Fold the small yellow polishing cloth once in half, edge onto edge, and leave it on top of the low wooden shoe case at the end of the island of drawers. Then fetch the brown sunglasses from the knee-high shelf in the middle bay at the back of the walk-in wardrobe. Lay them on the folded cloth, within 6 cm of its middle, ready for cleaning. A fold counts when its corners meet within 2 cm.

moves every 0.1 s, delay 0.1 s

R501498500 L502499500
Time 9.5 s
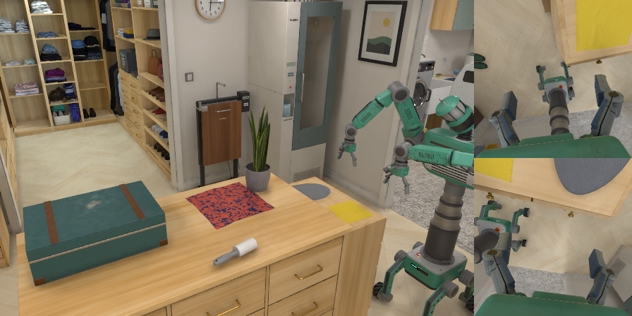C523 R666740776500600500451500587116e723624764 L700730672500600500451500587116e764668615

B501496500
B503486500
B505471499
L498499504 B507458499
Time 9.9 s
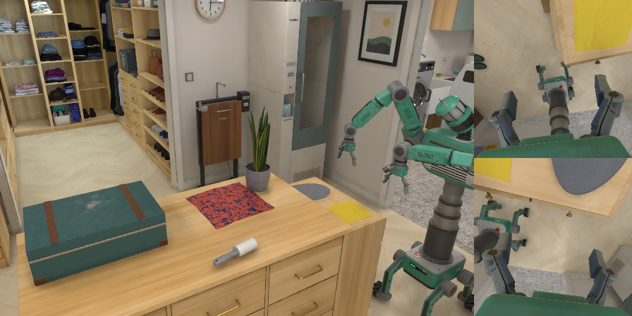C523 R663739779500600501451499587116e719624769 L697730674500600501451499587116e759668620

B509448499
B510443499
B511442499
R502498499 B510445499
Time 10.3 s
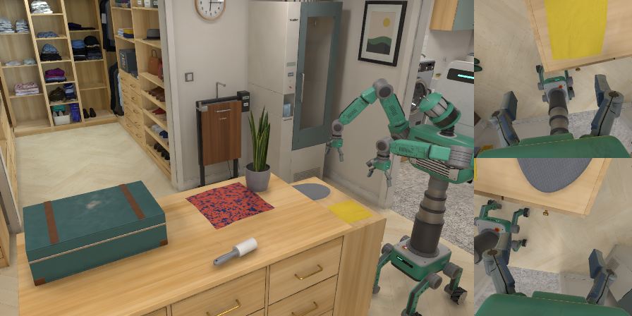C523 R646741802500600500451500587116e703624789 L680730697500600500451501587116e743668641

B509452499
B507461499
B505473499
B502486499
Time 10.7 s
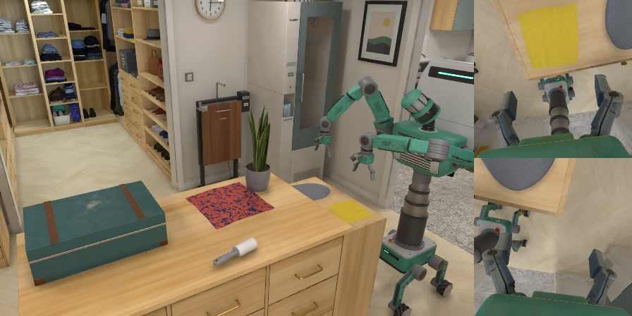C523 R634741816501600500451500587116e693623802 L668731711501600499451501587116e732668653

hold
hold
hold
hold
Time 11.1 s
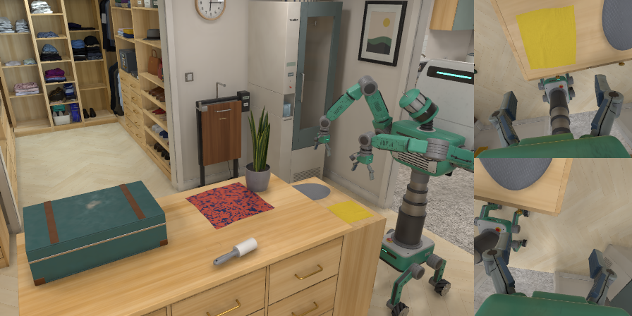C523 R636740815500600501451499587116e693623801 L669730710500600500451500587116e732668652

hold
hold
hold
hold
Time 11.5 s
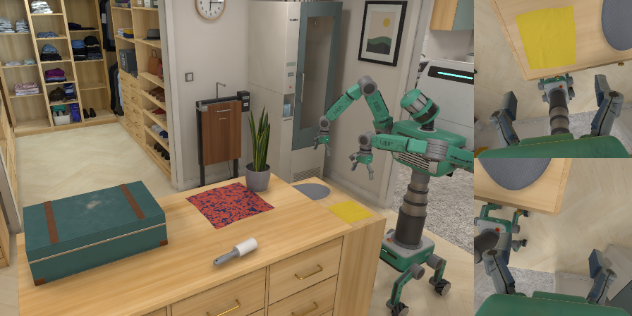C523 R634741817500600500451500587116e692624803 L668730712500600500451500587116e731668655

hold
R502498499 B500500500
L501499500
L499500501500499501500
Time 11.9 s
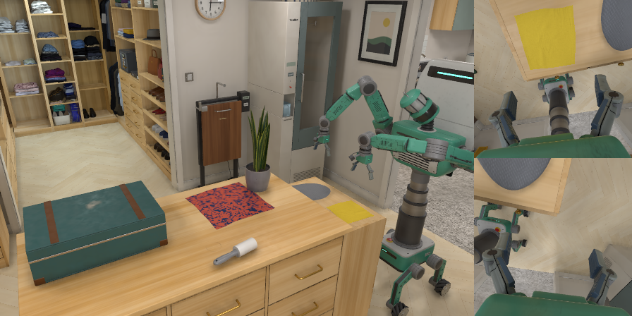C523 R635741816500600500451500587116e692624803 L668730711500600500451500587116e731668655

L496503501501497503500
L492506501502496504500
L489509502502494506500
L485512503503492508500
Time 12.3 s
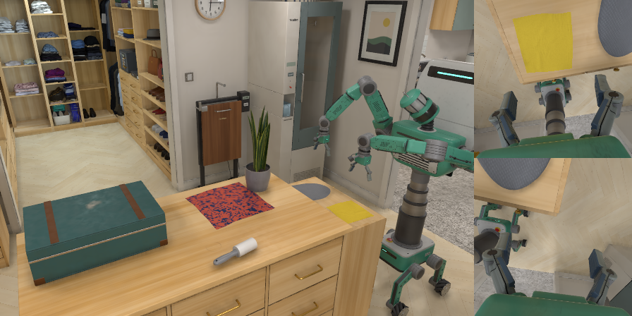C523 R635741817500600500451500587116e692624803 L664734712494600502446495584116e730670655

L482514503504491509500
L480515504505490510500
L477516505506490512500e496508502
L475517506508490513500e496508502
